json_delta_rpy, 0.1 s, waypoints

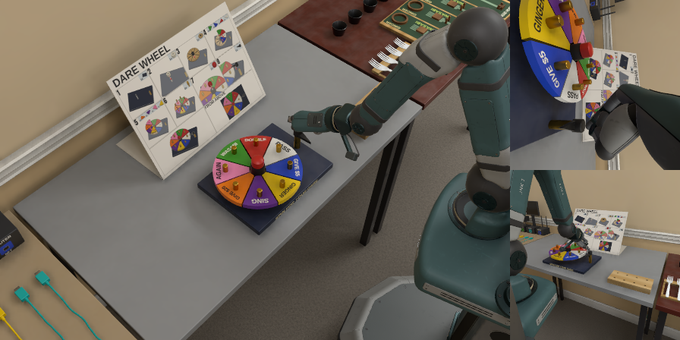R 535 -96 112, 37 -51 -78, 89 44 14, 0, tips 21 44 80, 17 48 125, 6 44 74. Base. Camera 158 861 1224, 29 -55 -78, -88 -47 -1

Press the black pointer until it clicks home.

{"arm": {"position": {"x": -4.3, "y": -0.7, "z": -0.3}, "rotation": {"roll": 5.7, "pitch": -0.5, "yaw": -4.4}, "thumb": {"thumb_x": -0.1, "thumb_y": -0.2, "thumb_z": -0.1}, "index": {"index_x": -0.3, "index_y": -0.3, "index_z": 0.0}, "middle": {"middle_x": -0.1, "middle_y": 0.2, "middle_z": -0.5}}}
